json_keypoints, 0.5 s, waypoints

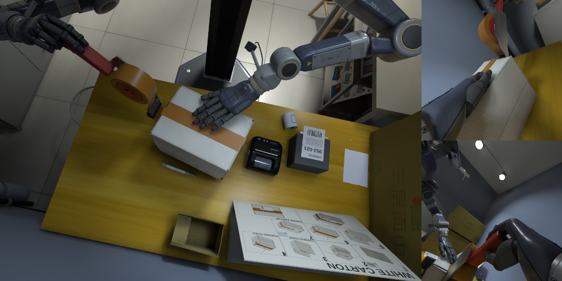R 441 -315 1098, 19 91 -38, 9 37 93, 17, tips 14 30 124, 24 62 125, 4 62 126, -10 43 56, -22 41 51. L 437 49 905, 20 -22 -96, -63 72 -29, 30, tips 55 -104 74, 27 -143 97, 5 -154 101, -17 -145 97, -40 -123 85. Base. Camera 769 33 1645, -30 1 -95, -20 98 7
{"right": {"points": [417.8, -423.4, 1143.5, 439.4, -321.5, 1081.1, 442.9, -308.1, 1115.2], "thumb": [14.2, 29.9, 123.7], "index": [24.3, 61.6, 125.0], "middle": [4.5, 61.9, 125.6], "ring": [-10.1, 43.3, 56.1], "little": [-21.8, 41.3, 51.1]}, "left": {"points": [413.3, 75.1, 1019.3, 421.0, 66.9, 897.3, 452.6, 31.2, 911.9], "thumb": [55.1, -104.0, 74.1], "index": [27.2, -143.3, 96.8], "middle": [4.6, -154.3, 101.1], "ring": [-17.4, -145.2, 97.3], "little": [-40.0, -122.9, 84.9]}, "base": [0.0, 0.0, 0.000]}

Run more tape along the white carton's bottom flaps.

{"right": {"points": [413.9, -440.5, 1166.1, 435.6, -338.1, 1106.4, 437.8, -329.3, 1126.4], "thumb": [19.5, 62.5, 110.7], "index": [21.4, 45.5, 118.7], "middle": [4.9, 45.2, 116.0], "ring": [-10.4, 42.8, 55.7], "little": [-21.2, 40.8, 51.6]}, "left": {"points": [415.2, 72.2, 1012.7, 423.4, 62.9, 892.0, 445.7, 37.7, 900.5], "index": [26.8, -140.3, 100.6], "middle": [6.5, -141.7, 113.1], "ring": [-17.7, -143.6, 99.5], "little": [-39.9, -123.3, 84.6]}}
